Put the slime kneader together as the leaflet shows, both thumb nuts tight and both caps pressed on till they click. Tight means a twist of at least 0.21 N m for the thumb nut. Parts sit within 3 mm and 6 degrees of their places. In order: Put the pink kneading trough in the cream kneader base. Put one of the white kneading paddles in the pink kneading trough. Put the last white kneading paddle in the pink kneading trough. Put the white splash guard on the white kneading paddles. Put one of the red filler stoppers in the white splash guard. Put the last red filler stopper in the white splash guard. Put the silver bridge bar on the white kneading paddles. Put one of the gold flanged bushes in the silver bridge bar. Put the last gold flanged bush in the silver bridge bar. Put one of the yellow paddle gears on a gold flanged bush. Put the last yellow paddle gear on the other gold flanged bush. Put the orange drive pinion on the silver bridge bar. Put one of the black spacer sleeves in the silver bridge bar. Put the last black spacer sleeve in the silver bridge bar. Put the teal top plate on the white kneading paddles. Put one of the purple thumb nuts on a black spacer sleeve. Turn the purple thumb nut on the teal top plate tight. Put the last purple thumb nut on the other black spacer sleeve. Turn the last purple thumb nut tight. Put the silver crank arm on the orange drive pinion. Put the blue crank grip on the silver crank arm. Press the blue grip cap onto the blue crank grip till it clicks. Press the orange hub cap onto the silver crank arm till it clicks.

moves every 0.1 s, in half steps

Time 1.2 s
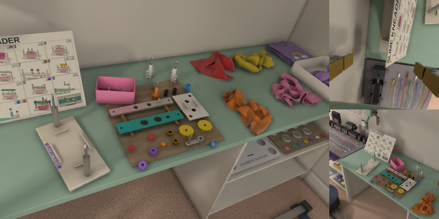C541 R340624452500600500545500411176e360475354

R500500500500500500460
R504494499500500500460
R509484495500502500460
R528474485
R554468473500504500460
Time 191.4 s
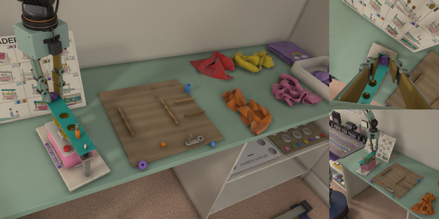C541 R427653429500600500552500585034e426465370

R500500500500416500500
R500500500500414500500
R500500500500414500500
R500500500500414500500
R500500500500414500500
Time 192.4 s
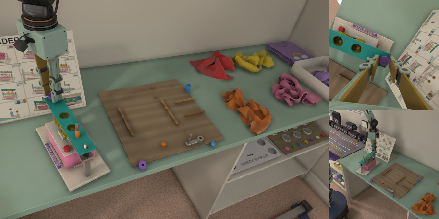C541 R427653429500600500418500557034e425465370

R500500500500478500500
hold
R500500500500504500500
R500500500500532500500
R500500500500564500500
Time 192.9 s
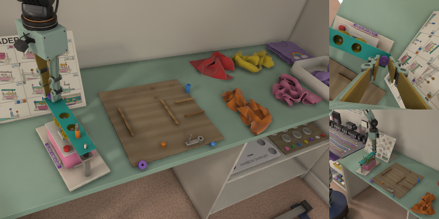C541 R427653429500600500424500565027e425465370

R500500500500582500500
R500500500500586500500
R500500500500586500500
R500500500500586500500
R500500500500584500500
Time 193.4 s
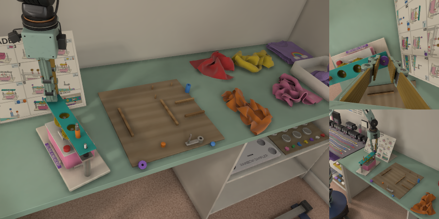C541 R427653428500600500491500600027e426465370

R499500503500584500500
R499500503500586500500
R499500503500586500500
R499500503500586500500
R499500503500586500500
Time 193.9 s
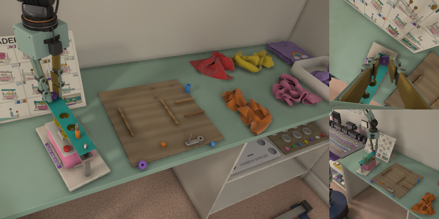C541 R427653428500600500563500578027e426465371

R499500503500586500500
R500500504500586500500
R500500504500586500500
R500500504500584500500
R501500504502584499500
